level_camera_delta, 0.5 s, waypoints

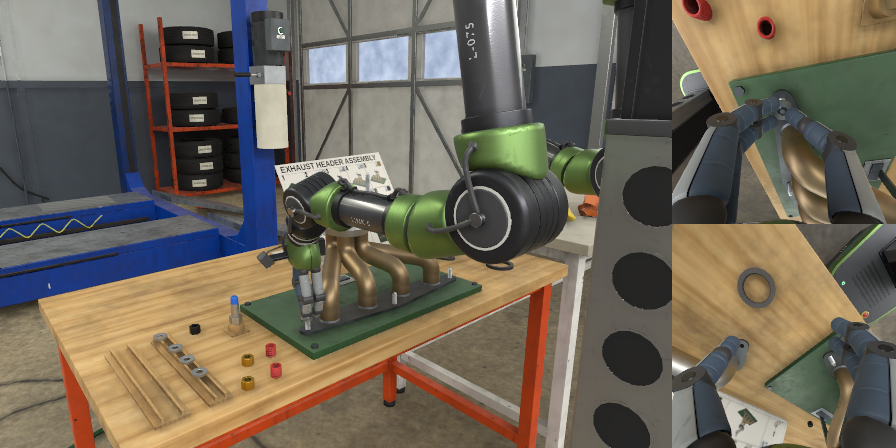R 388 322 1216, 0 100 0, -3 0 -100, 100, tips 0 -59 145, 12 58 147, -12 58 146. L -61 388 862, 3 100 2, -39 -1 92, 6, tips 0 10 146, 12 -13 147, -12 -14 147. Base. Camera 453, 0 25 97, 100 1 0

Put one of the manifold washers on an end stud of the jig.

R500500500500500500501t500500500i500501500m500500500 L500506500500500500494t500492496i500507497m500508497 B501500500
